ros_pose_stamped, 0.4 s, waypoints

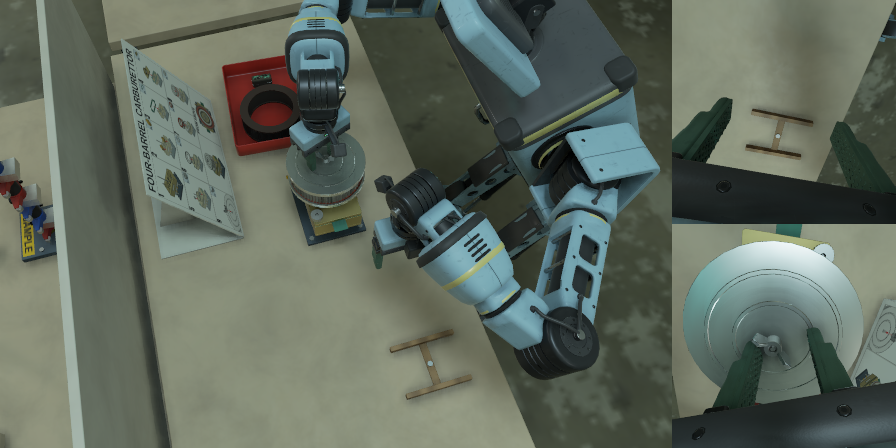R 499 3 222, 0 0 -100, 93 37 -1, 42. L 413 260 227, -1 0 -100, -100 0 1, 90. Base. Camera 664 687 1236, -13 -46 -88, -96 28 -1
right_pose: {position: {x: 0.4990, y: 0.0030, z: 0.2221}, orientation: {x: -0.561, y: -0.828, z: 0.003, w: 0.000}}
right_gripper: {position: 0.0418}
left_pose: {position: {x: 0.4134, y: 0.2599, z: 0.2266}, orientation: {x: 0.708, y: -0.706, z: -0.001, w: 0.002}}
left_gripper: {position: 0.0900}
base: {forward: 0.0000, left: 0.0000, turn_left: 0.000}

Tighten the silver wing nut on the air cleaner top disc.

right_pose: {position: {x: 0.4908, y: -0.0017, z: 0.2200}, orientation: {x: -0.552, y: -0.834, z: 0.002, w: 0.001}}
right_gripper: {position: 0.0003}
left_pose: {position: {x: 0.4136, y: 0.2608, z: 0.2263}, orientation: {x: 0.708, y: -0.706, z: -0.001, w: 0.003}}
base: {forward: -0.0001, left: 0.0002, turn_left: 0.001}
